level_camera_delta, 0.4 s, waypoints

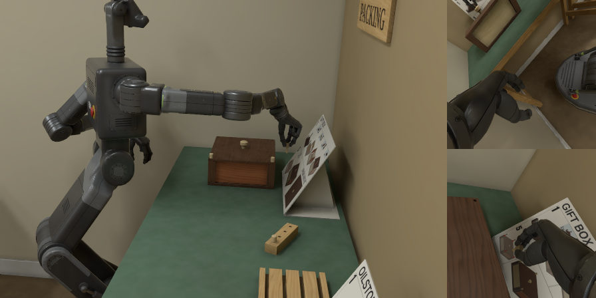R 275 610 1903, 0 100 -1, 82 1 58, 7, tips 15 34 124, 24 55 125, 6 58 125, -10 42 56, -22 42 51. L -361 785 2138, 0 100 -1, -92 0 39, 51, tips 15 -14 125, 24 -79 126, 6 -80 126, -10 -41 66, -22 -39 59. Base. Camera 766, 1 32 95, 100 -3 0

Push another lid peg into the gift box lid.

R498498494501500500493t501512497i498494498m500494497r500500500l501500500 L498498496501500500499t500500500i500499500m500500500r500500499l500499500 B513515521
